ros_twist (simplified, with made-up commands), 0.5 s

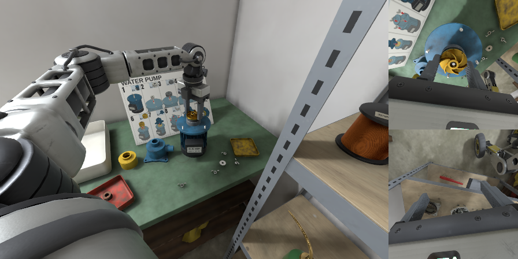R 13 -457 46, 0 0 -100, 0 100 0, 110. L 496 374 193, 0 0 -100, -5 -100 0, 54. Base. Head 39 39. Camera 107 54 518, 60 49 -63, 63 -78 0

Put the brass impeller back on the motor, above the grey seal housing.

right_twist: {linear: {x: 0.000, y: 0.000, z: 0.000}, angular: {x: 0.00, y: 0.00, z: 0.00}}
right_gripper: {position: 0.110}
left_twist: {linear: {x: 0.001, y: 0.000, z: -0.018}, angular: {x: 0.00, y: 0.00, z: 0.00}}
left_gripper: {position: 0.044}
cmd_vel: {linear: {x: 0.000, y: 0.000}, angular: {z: 0.000}}
head: {pan: 0.00, tilt: 0.00}
